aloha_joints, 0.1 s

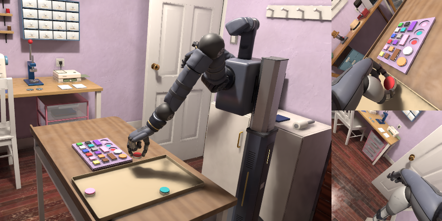R joints 84 44 -55 111 -117 102 -124, 541 -184 313, 0 0 -100, 100 0 0, 96, tips 15 -12 123, 21 106 124, 4 106 125, -13 107 122, -28 104 102. L joints 35 133 -101 120 -14 -15 138, 148 633 68, -1 0 -100, -66 -75 0, 20, tips 15 -22 124, 15 -69 125, 7 -44 64, -10 -41 57, -21 -40 52. Torso joints 664. Camera -649 1389 616, 63 -72 -30, -73 -67 8
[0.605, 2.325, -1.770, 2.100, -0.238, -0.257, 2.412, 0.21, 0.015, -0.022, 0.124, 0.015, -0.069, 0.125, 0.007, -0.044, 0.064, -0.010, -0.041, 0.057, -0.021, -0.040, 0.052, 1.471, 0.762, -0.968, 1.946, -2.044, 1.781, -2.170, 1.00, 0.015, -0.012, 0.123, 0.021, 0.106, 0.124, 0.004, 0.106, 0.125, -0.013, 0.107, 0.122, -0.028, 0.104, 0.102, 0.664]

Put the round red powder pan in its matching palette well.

[0.391, 2.250, -1.531, 2.100, -0.078, -0.323, 2.417, 0.05, 0.016, -0.033, 0.122, 0.017, -0.059, 0.123, 0.007, -0.045, 0.063, -0.010, -0.041, 0.057, -0.021, -0.040, 0.052, 1.472, 0.761, -0.968, 1.944, -2.043, 1.782, -2.171, 1.00, 0.015, -0.012, 0.123, 0.021, 0.106, 0.124, 0.004, 0.106, 0.125, -0.013, 0.107, 0.122, -0.028, 0.104, 0.102, 0.664]
